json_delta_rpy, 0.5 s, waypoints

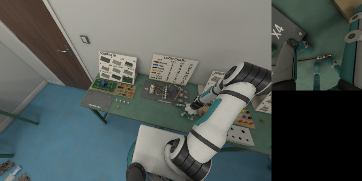R 460 -179 852, 0 0 -100, -97 24 0, 44, tips 0 -30 133, 117 -43 123, 17 24 132, -18 24 132, -113 -36 129. Base. Camera 11 202 1761, 53 14 -83, 25 -97 0

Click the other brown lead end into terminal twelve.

{"arm": {"position": {"x": -0.7, "y": 0.9, "z": 0.4}, "rotation": {"roll": 0.1, "pitch": 0.0, "yaw": 0.2}, "thumb": {"thumb_x": 0.0, "thumb_y": 0.1, "thumb_z": 0.1}, "index": {"index_x": -4.0, "index_y": 6.0, "index_z": 6.0}, "middle": {"middle_x": 0.0, "middle_y": -0.5, "middle_z": 0.5}, "ring": {"ring_x": -0.2, "ring_y": 0.1, "ring_z": 0.0}, "little": {"little_x": 0.3, "little_y": 0.1, "little_z": 0.3}}, "base": {"forward": -0.1, "left": 0.4, "turn_left": 0.0}}
